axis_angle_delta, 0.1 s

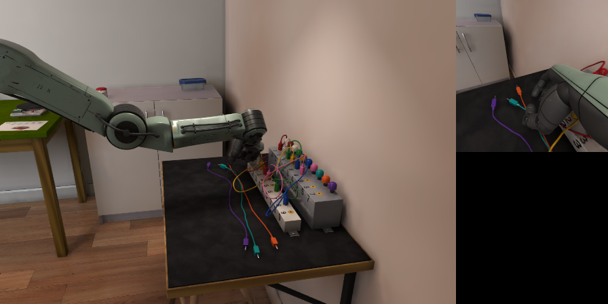R 750 198 43, -34 37 -86, 74 67 0, 10, tips 23 36 129, 23 77 131, 8 53 89, -14 48 80. Base. Camera 443 -872 529, 24 90 -38, 97 -25 0

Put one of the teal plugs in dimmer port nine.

position: -0.4 0.6 -0.4; rotation: 0.00 0.00 -1.00 5.2; gripper: 1.0; thumb: 0.0 0.0 0.0; index: 0.0 0.0 0.0; middle: 0.0 0.0 0.0; ring: 0.0 0.0 0.0
